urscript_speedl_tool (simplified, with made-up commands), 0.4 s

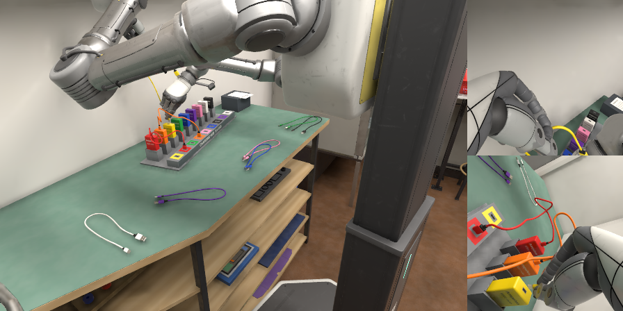R -272 411 1102, -50 86 10, -38 -11 -92, 0, tips 17 43 134, 18 58 136, 7 48 68, -11 46 60. L -295 155 1100, 49 82 31, 54 -1 -84, 0, tips 19 -45 122, 20 -56 124, 7 -48 68, -11 -46 60. Base. Camera 1373, -2 48 88, 100 4 0

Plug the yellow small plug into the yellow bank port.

right: speedl(in_tool([0.038, -0.004, -0.003, -0.22, -0.05, -0.19]), a=5)
right: rq_move(255)
right: set_thumb([0.000, 0.000, 0.000])
right: set_index([0.000, 0.000, 0.000])
right: set_middle([0.000, 0.000, 0.000])
right: set_ring([0.000, 0.000, 0.000])
left: speedl(in_tool([0.005, 0.018, 0.017, 0.00, 0.00, 0.00]), a=5)
left: rq_move(255)
left: set_thumb([0.000, 0.000, 0.000])
left: set_index([0.000, 0.000, 0.000])
left: set_middle([0.000, 0.000, 0.000])
left: set_ring([0.000, 0.000, 0.000])
set_base([0.000, 0.000, 0.000])
